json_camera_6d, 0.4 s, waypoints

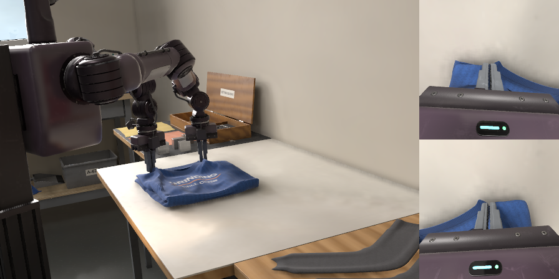R -23 66 1726, 8 97 23, 99 -10 6, 3. L -201 98 1652, 7 97 22, 74 -20 64, 3. Base. Camera 1307, -8 -97 -22
{"right": {"position": [-0.023, 0.066, 1.726], "rotation": [-0.077, -0.225, 0.971, 0.994, -0.097, 0.057], "gripper": 0.003}, "left": {"position": [-0.201, 0.098, 1.652], "rotation": [-0.666, -0.121, 0.736, 0.743, -0.199, 0.639], "gripper": 0.003}, "base": [0.000, 0.000, 0.000]}

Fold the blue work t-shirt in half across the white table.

{"right": {"position": [-0.020, 0.046, 1.700], "rotation": [-0.075, -0.220, 0.973, 0.994, -0.088, 0.057], "gripper": 0.000}, "left": {"position": [-0.193, 0.071, 1.631], "rotation": [-0.663, -0.118, 0.739, 0.744, -0.208, 0.635], "gripper": 0.000}, "base": [0.000, 0.000, 0.000]}
